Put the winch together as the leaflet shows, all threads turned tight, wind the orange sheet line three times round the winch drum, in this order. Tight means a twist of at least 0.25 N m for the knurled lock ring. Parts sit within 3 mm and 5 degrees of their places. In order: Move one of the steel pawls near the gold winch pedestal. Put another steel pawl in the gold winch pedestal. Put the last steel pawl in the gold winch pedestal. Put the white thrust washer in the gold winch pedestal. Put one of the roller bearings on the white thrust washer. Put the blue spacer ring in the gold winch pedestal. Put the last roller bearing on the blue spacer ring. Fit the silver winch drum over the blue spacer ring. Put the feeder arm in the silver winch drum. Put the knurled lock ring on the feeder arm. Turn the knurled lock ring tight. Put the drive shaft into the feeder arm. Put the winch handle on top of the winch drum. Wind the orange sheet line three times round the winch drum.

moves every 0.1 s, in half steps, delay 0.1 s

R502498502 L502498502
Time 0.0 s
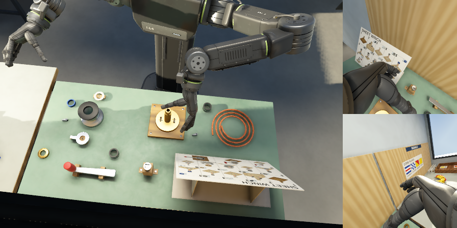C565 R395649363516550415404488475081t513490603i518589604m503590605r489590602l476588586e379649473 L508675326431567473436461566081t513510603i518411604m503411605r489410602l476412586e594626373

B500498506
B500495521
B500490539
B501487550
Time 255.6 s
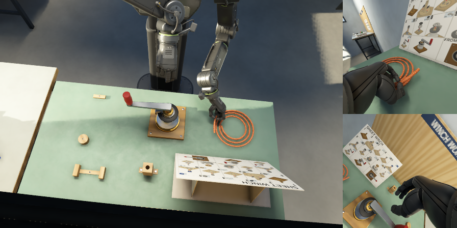C565 R505669364498600504499504400023t513522605i520557606m506557605r492534555l482533550e441586390 L559747357478587456411500545000t515462590i515447591m506463556r491465549l482466545e578704457

R531544455523506466500 L492448484480540514500t500497498
R533546453523508464500 L492454484480542516500
R533548451523508462500 L492456484480542516500
R535548453523508462500 L490456484480542518500
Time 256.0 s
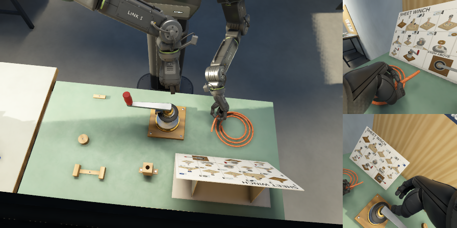C565 R512676356517597518497518402023t513522605i520557606m506557605r492534555l482533550e437597384 L558739354461580454423499564000t515462590i515447591m506463556r491465549l482466545e590699458

R535548453523508462500e483576468 L490456484482542520500
R533550453525508462500e487578470 L492456484482542520500
R533550451525508462500 L492456482484542520500
R533550451525508462500 L492458482484542520500
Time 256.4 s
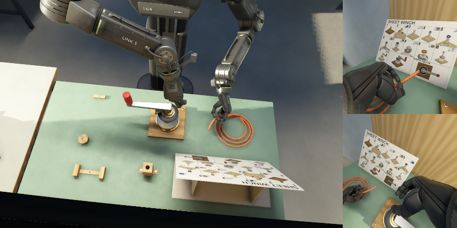C565 R518684349537588530498533406023t513522605i520557606m506557605r492534555l482533550e435610379 L556732351442570459441499581000t515462590i515447591m506463556r491465549l482466545e603691454

R533550451523508462500 L492458480486542522500
R535550453523508462500 L492458480486542522500
R535550453523510462500 L492456480488542524500
R535550453523510462500 L492456480488542524500
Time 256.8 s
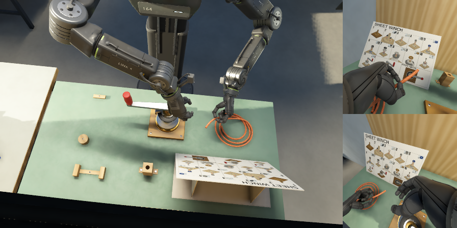C565 R525692341556573540503546411023t513522605i520557606m506557605r492534555l482533550e434625375 L553725348425559470462499592000t515462590i515447591m506463556r491465549l482466545e615680445

R531546457521508466500 L492460482490538522500
R525538466517506472500 L496468486492532518500
R518526478514506478500 L498476490496524512500
R512516488508504484500 L502484496498516508500
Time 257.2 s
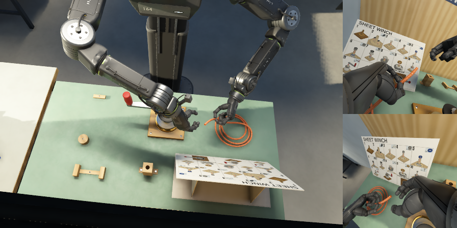C565 R530698334568558545508555417023t513522605i520557606m506557605r492534555l482533550e437640375 L552719346415549483480500598000t515462590i515447591m506463556r491465549l482466545e622668433

R506508494 L500488500
L500494502
hold
hold
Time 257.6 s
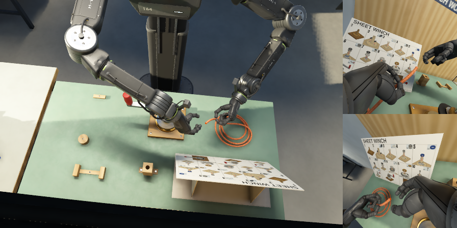C565 R531699333571554545509556418023t513522605i520557606m506557605r492534555l482533550e437643375 L552718345413547486484500599000t515462590i515447591m506463556r491465549l482466545e623665430

hold
hold
hold
L496498504
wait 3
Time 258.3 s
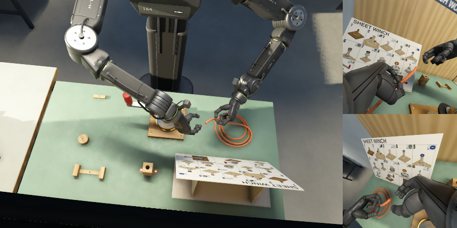C565 R531699333571554545509556418023t513522605i520557606m506557605r492534555l482533550e437643375 L552718345413547486484500599000t515462590i515447591m506463556r491465549l482466545e623666430

R508512500508496498500
R520526498516490496500
R532538497522486494500
R538542499522484494500
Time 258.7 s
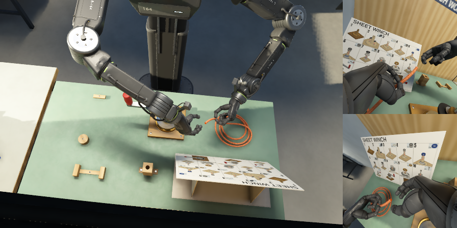C565 R533701333570551550512560421023t513522605i520557606m506557605r492534555l482533550e442649375 L552718345413547486484500599000t515462590i515447591m506463556r491465549l482466545e623666430

R538538511516488494500
R532530521510494496500
R529522527
R525516528e516520506
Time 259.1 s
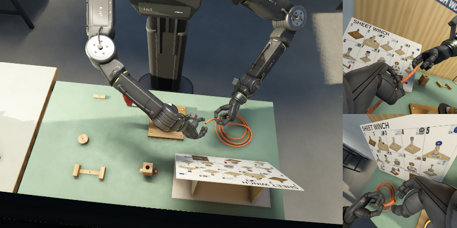C565 R539707334568544559519567428023t513522605i520557606m506557605r492534555l482533550e451655377 L552718345413547486484500599000t515462590i515447591m506463556r491465549l482466545e623666430

R522516526
R522514524
R522514524
R520512522
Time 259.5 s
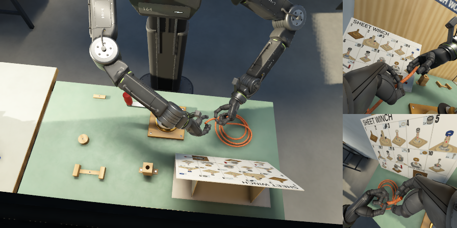C565 R543710338568543559519567428023t513522605i520557606m506557605r492534555l482533550e453658377 L552718345413547486484500599000t515462590i515447591m506463556r491465549l482466545e623666430

R512508516
hold
hold
hold
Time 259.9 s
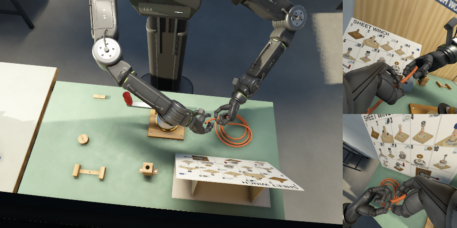C565 R546712340568544559519567428023t513522605i520557606m506557605r492534555l482533550e453659378 L552718345413547486484500599000t515462590i515447591m506463556r491465549l482466545e623666430

Rt500503500i500496500m500497500
Rt500505500i500494500m500495500
Rt500505500i500494500m500495500
Rt500505500i500494500m500495500
Rt500505500i500494500m500495500
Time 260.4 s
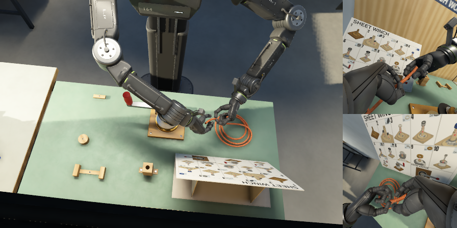C565 R546712340568544559519567428013t513526605i520551606m506552605r492534555l482533550e453659378 L552718345413547486484500599000t515462590i515447591m506463556r491465549l482466545e623666430

Rt500505500i500494500m500495500
Rt500505500i500493500m500494500
Rt500505500i500493499m500494500
Rt500507500i499492498m500494500
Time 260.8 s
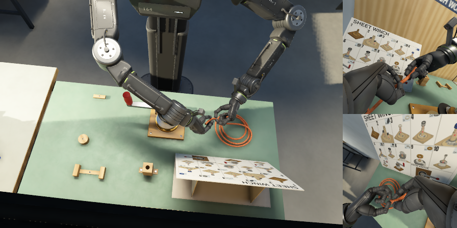C565 R546712340568544559519567428003t513530605i521546606m506546606r492534555l482533550e453658378 L552718345413547486484500599000t515462590i515447591m506463556r491465549l482466545e623666430

Rm500493499
Rt500506498i498496498m499495498
Rt502520493i496490496m498489494r500500499
Rt503532485i494485493m498484490r500500497l500500498
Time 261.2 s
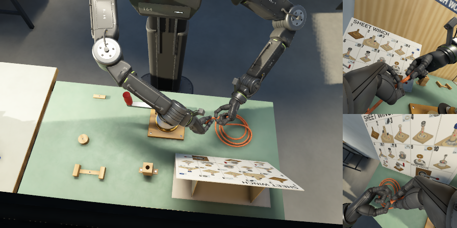C565 R546712340568544559519567428001t512530606i521542605m506545607r492534555l482533550e453658378 L552718345413547486484500599000t515462590i515447591m506463556r491465549l482466545e623666430

Rt506540478i493482491m498481488
Rl501500498
Rt505529482i495488493r500500498l501501498
Rr500500498
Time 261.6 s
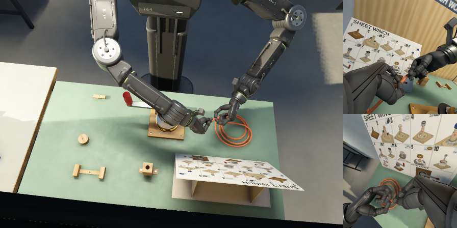C565 R546712340568544559519567428000t512540603i519535603m505540604r492534552l482533547e453659378 L552718345413547486484500599000t515462590i515447591m506463556r491465549l482466545e623666430

Rr500500498l500500498
Rr500500498l500500498
Rr500500498
Rr500500498l500500498
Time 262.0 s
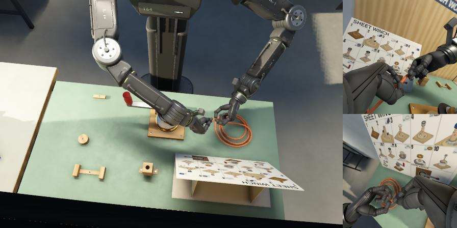C565 R546712340568544559519567428000t512540603i519536603m505540604r492534550l482534545e453659378 L552718345413547486484500599000t515462590i515447591m506463556r491465549l482466545e623666430

Rr500501498l500501498
hold
hold
Rr499501499
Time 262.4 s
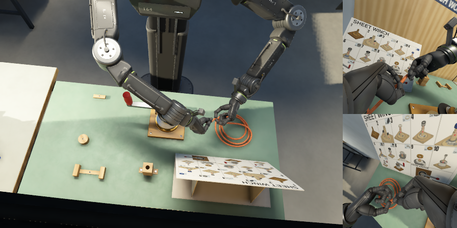C565 R546712340568544559519567428000t512540603i519536603m505540604r492535548l482535543e453659378 L552718345413547486484500599000t515462590i515447591m506463556r491465549l482466545e623666430

Lt500500499i500501500r500500501
Lt499510502i499496501m500500503r500501502l500500501
Rr500501500 Lt499519501i499490501m500500505r500502503l500500503
Lt499523501i499488500m500500505r500502503
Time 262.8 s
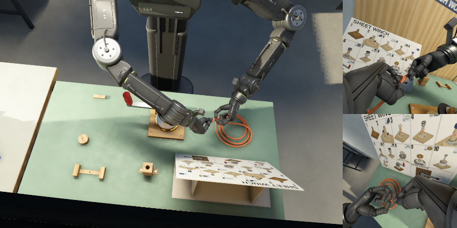C565 R546712340568544559519567428000t512540603i519536603m505540604r491536547l482535543e453659378 L552718345413547486484500599000t514466591i514445591m506463557r491466551l482466546e623666430

Lm500500504r500501503
Lt499510500l500500501
Lt499504499l500500501
Lr500499501
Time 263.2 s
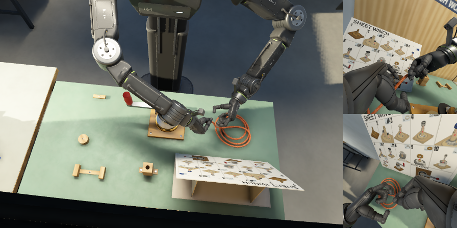C565 R546712340568544559519567428000t512540603i519536603m505540604r492536547l482535543e453658378 L552718345413547486484500599025t513486591i514434591m506463562r491467554l482466548e623666430

hold
Lr500499501
Lr500500501
hold
